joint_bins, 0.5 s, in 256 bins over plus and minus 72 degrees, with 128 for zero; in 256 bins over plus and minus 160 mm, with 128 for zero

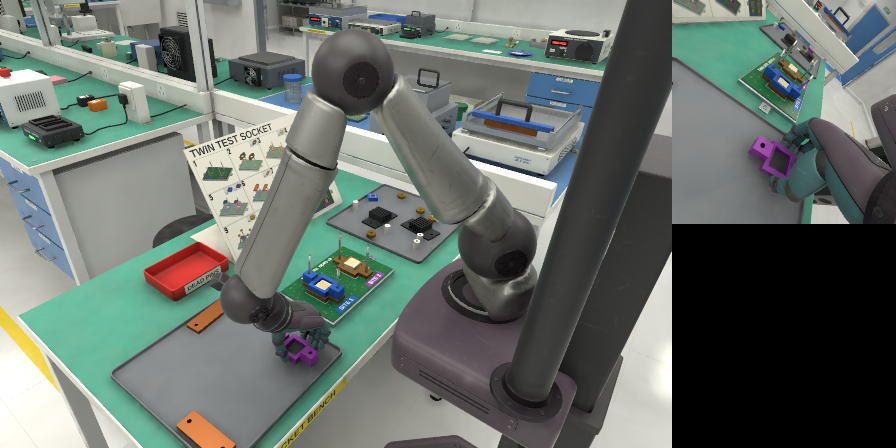R joints -44 42 6 112 -32 60 164, 331 183 28, 0 0 -100, 0 -100 0, 42, tips 14 19 124, 21 76 126, 4 76 125, -13 69 121, -28 72 109. Torso joints 674. Base. Camera -96 616 680, 52 -67 -53, -79 -62 1

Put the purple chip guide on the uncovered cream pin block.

137 102 125 137 129 138 110 73 128 128 128 128 129 128 128 128 128 128 128 128 128 128 128 128 128 128 128
